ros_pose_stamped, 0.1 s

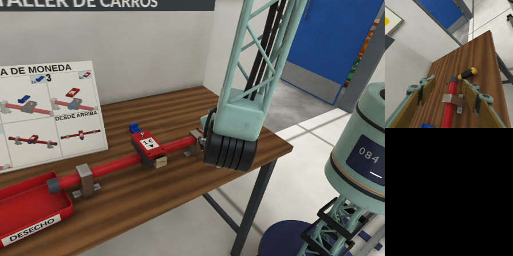R 465 -337 978, -61 -65 -46, -7 63 -78, 75. Base. Camera 980 128 1420, -55 -63 -55, -80 59 12
pose: {position: {x: 0.4654, y: -0.3369, z: 0.9780}, orientation: {x: -0.108, y: -0.849, z: 0.419, w: 0.304}}
gripper: {position: 0.0750}
base: {forward: 0.0000, left: 0.0000, turn_left: 0.000}

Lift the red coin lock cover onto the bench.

pose: {position: {x: 0.4936, y: -0.3582, z: 1.0030}, orientation: {x: -0.231, y: -0.872, z: 0.351, w: 0.251}}
base: {forward: 0.0000, left: -0.0001, turn_left: 0.000}
